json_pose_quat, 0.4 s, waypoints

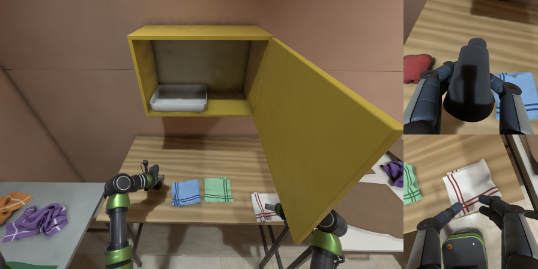R 526 -256 868, 53 3 -85, -10 -99 -9, 29, tips 0 -24 145, 12 22 146, -12 22 146. L 612 311 883, 70 12 -71, 17 -98 0, 20, tips 0 19 145, 12 -19 146, -12 -19 146. Base. Head 7 39. Camera 118 11 1575, 77 10 -63, 13 -99 0
{"right": {"position": [0.526, -0.256, 0.868], "rotation": [0.031, -0.960, 0.058, -0.274], "gripper": 0.029, "thumb": [0.000, -0.024, 0.145], "index": [0.012, 0.022, 0.146], "middle": [-0.012, 0.022, 0.146]}, "left": {"position": [0.612, 0.311, 0.883], "rotation": [0.032, -0.921, -0.081, -0.381], "gripper": 0.020, "thumb": [0.000, 0.019, 0.145], "index": [0.012, -0.019, 0.146], "middle": [-0.012, -0.019, 0.146]}, "base": [0.000, 0.000, 0.000], "head": [0.128, 0.680]}

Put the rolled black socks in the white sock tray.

{"right": {"middle": [-0.012, 0.023, 0.146]}, "left": {"position": [0.640, 0.248, 1.021], "rotation": [0.028, -0.912, -0.063, -0.404], "gripper": 0.005, "thumb": [0.000, 0.016, 0.145], "index": [0.012, -0.016, 0.145], "middle": [-0.012, -0.016, 0.146]}}
